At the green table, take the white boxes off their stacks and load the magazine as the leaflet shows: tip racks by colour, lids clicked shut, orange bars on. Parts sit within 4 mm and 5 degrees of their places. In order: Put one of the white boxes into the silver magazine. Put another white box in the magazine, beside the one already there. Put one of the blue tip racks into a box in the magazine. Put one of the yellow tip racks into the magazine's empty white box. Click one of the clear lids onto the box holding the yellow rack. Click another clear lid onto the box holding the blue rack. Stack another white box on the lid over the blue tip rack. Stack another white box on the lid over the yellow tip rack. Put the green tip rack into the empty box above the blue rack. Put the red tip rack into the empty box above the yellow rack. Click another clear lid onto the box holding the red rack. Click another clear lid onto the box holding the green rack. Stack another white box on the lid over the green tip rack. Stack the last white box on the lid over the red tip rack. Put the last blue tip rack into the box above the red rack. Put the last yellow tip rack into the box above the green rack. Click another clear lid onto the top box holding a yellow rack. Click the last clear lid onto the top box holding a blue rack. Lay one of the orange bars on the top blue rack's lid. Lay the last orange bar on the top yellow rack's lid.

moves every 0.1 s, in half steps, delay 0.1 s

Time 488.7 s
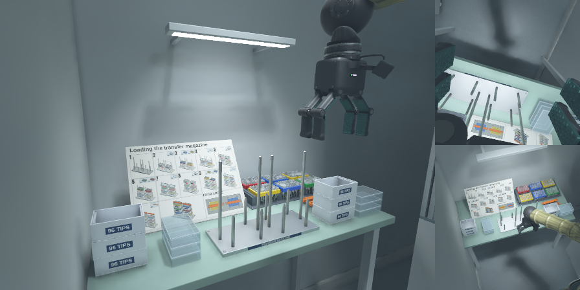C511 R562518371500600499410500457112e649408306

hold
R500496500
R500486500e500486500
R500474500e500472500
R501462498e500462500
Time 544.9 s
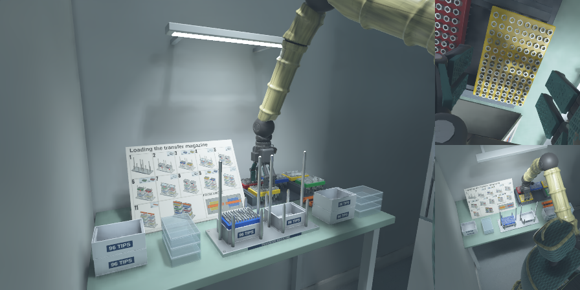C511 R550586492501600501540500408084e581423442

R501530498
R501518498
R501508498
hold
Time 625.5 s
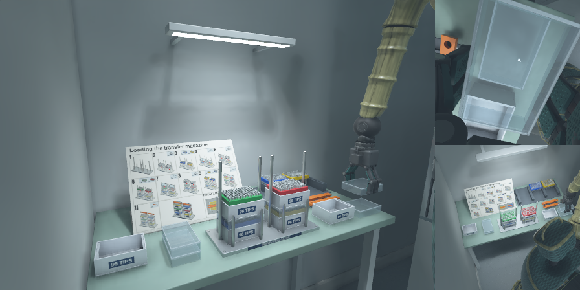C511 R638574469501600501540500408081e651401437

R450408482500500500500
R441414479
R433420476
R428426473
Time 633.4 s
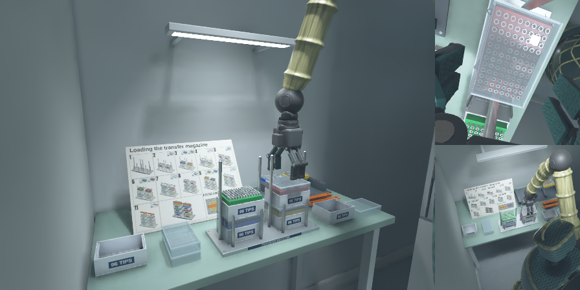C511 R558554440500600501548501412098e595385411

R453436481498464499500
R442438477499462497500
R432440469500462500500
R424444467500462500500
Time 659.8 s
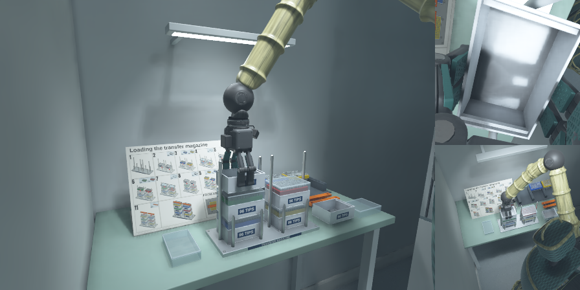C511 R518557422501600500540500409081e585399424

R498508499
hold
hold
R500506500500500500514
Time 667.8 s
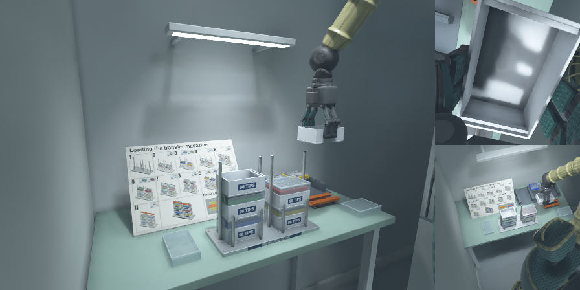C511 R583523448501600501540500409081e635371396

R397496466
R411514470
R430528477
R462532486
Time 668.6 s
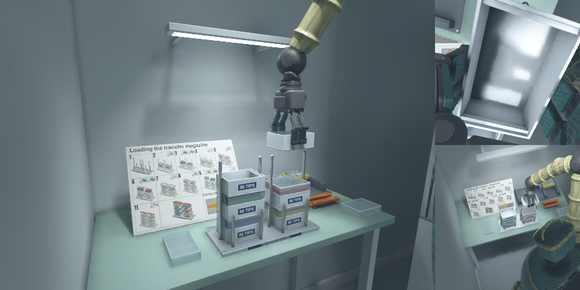C511 R560529440501600500541500409081e617373399

R498498499
hold
hold
R500510500
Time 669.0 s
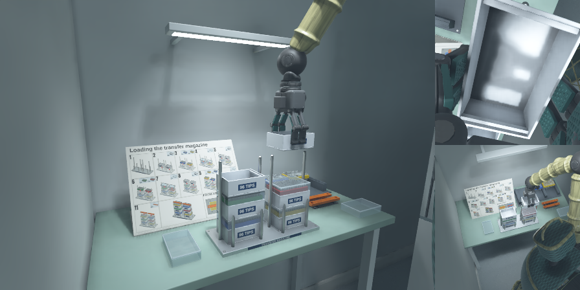C511 R559529440501600500541500409081e617373399

R499522502
R499532502
R499540502
R500556500
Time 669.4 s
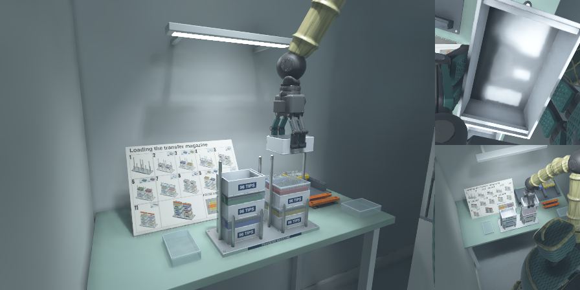C511 R559534441501600500541500409081e612376403

R501572498
R498578499
R498576499
R500558500
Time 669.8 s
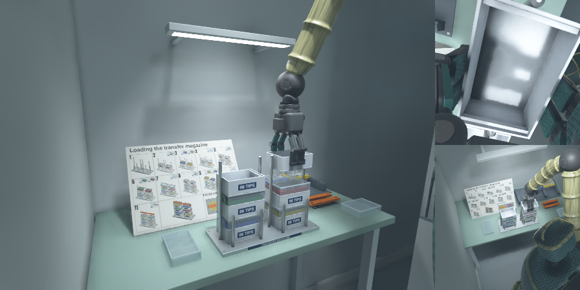C511 R559550441501600500541499409081e599384412

R501538498
R501522498
R501516498
hold
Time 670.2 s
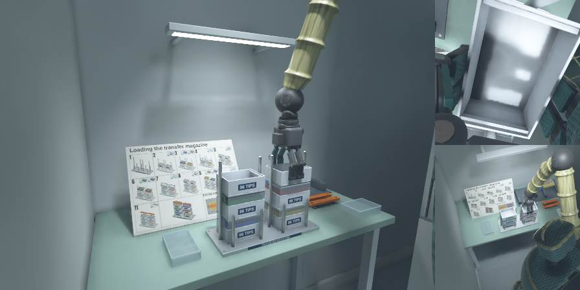C511 R560558441501600500541500409081e594388415

hold
hold
R500504500500500500514
R498504499500500500512
hold
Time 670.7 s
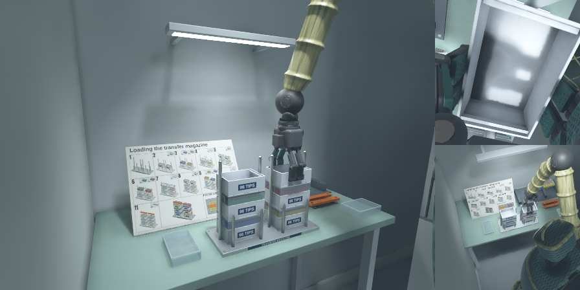C511 R560558441501600500541500409089e594389415

hold
R501492498
R501480498
R500458500
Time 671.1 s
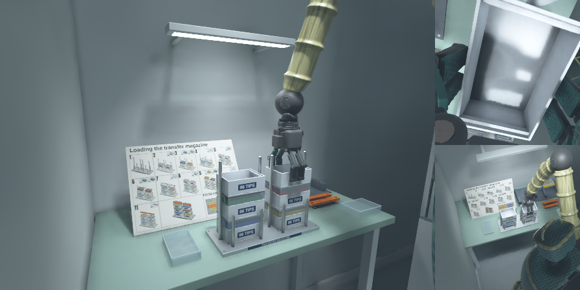C511 R559558441501600500541500409093e595387414

R500434500
R500416512
R504410533
R510426562
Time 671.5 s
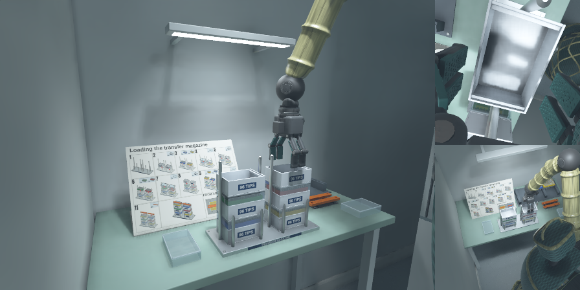C511 R560543443501600501541500409093e610379408

R511458591
R513490608501502498491
R512510612501502498500
R513522608e505542561
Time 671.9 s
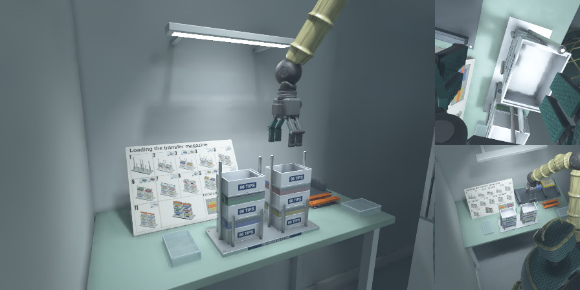C511 R562535462501600501540500408088e618383416

R514532606e500548566
R515540604e499554567
R515546604e499558567
R513550603
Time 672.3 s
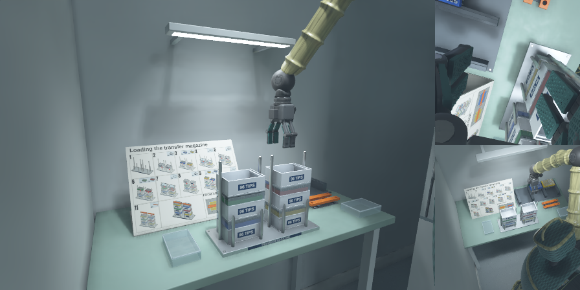C511 R565542485501600500540500408084e620395431

R513552599
R513556596
R511558595
R510564592
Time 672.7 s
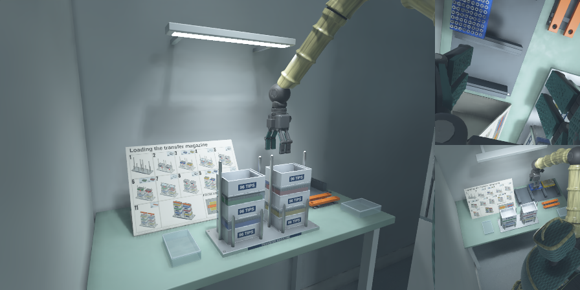C511 R568553506501600500540499408084e620409445

R512568589
R512572577
R508572561
R505564538
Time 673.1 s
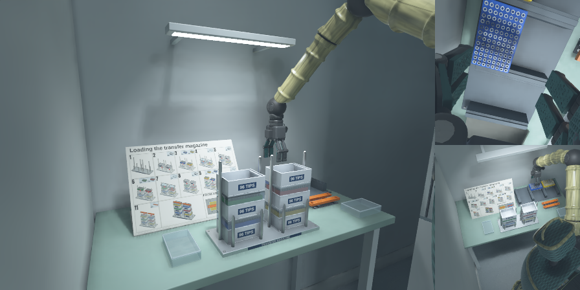C511 R570568524501600500540499408084e618426456

R501546514
R499526502
hold
R499500497
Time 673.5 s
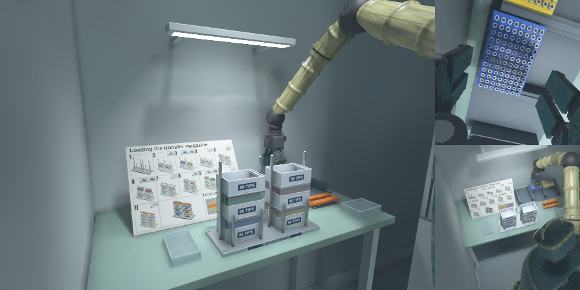C511 R570576528501600500540500408084e617432459

hold
hold
R500508500
R498516499
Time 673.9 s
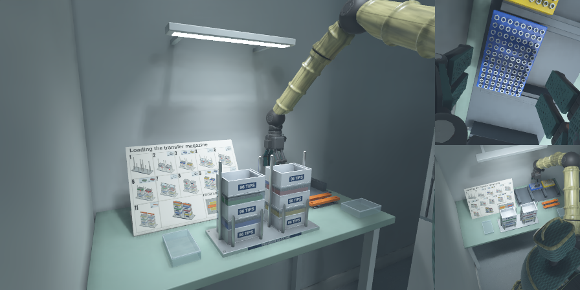C511 R570577528501600501540500408084e617432459

R498534496
R496546495
R497548498500498500500
R498542499
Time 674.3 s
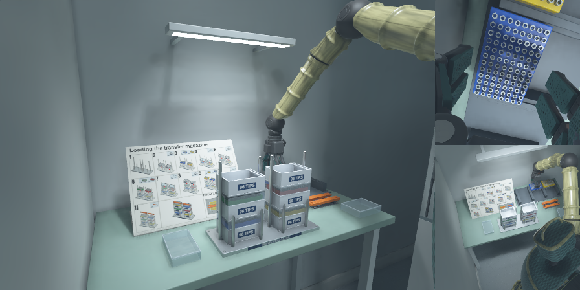C511 R570585527501600500540500408084e614438461

R500530500
R501518498
R501506498
hold
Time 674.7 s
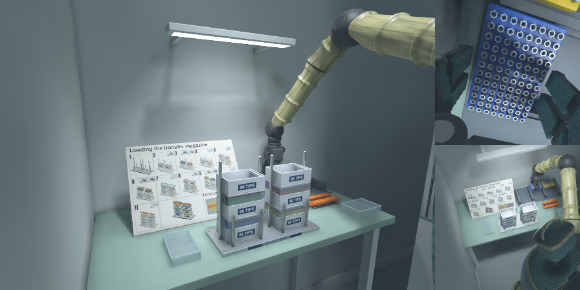C511 R570591528501600500541500409084e614441463

hold
R498500499500500500477
hold
hold
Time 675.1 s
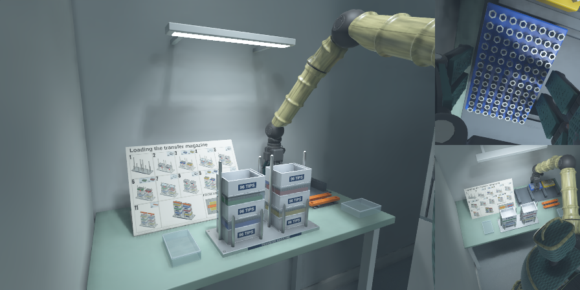C511 R570591528501600500541500409084e614442463

hold
hold
hold
hold
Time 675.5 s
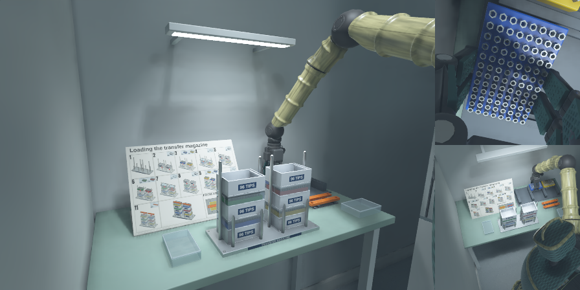C511 R570591528501600500541500409073e613442463

hold
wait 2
R501486498
R501472498
R499448497
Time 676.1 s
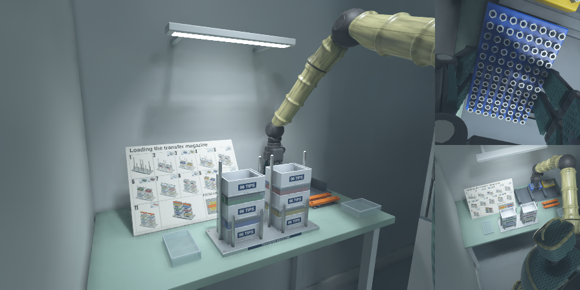C511 R570588528501600500541500409073e614440462

R499424497
R497406493
R497398486
R494402466
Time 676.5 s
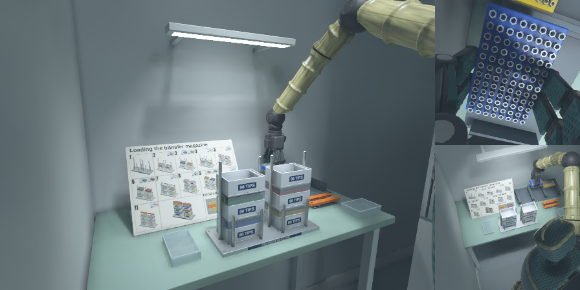C511 R570570526500600501541501409073e618427456

R493410445
R491418429
R490424419
R488430414
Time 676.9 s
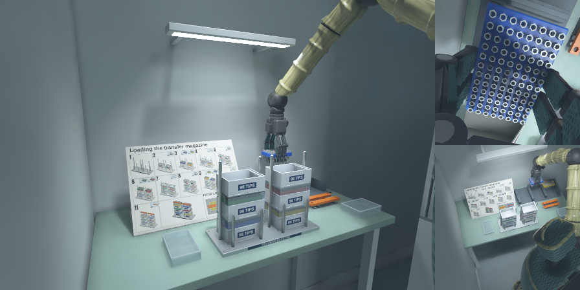C511 R568552513500600501541501409073e621410445

R488436411
R486440410
R488444407
R487446404
